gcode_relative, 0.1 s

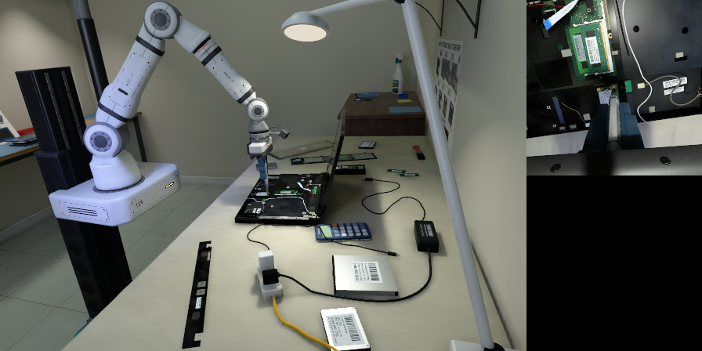R 497 212 91, 1 -1 -100, 11 -99 1, 11. Base. Camera 962 -798 505, -39 85 -35, 92 39 -9

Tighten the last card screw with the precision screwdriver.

G91 G1 X-0.5 Y1.2 Z0.0 A0.5 B0.2 C-12.9 S0.0
